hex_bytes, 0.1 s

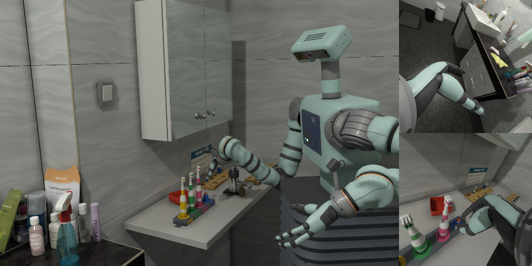R 25 483 1491, -47 88 3, 5 0 100, 11, tips 13 22 104, 13 56 105, 5 37 62. L 191 367 774, -66 37 66, 49 -45 74, 81, tips 13 10 103, 18 -89 104, 3 -89 105. Base. Camera 1401, 0 19 98, 100 3 0

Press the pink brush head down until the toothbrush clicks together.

81981174E837764772ED98018138008067EC801800800800800800800800800800000800800800800800800800800800800800800
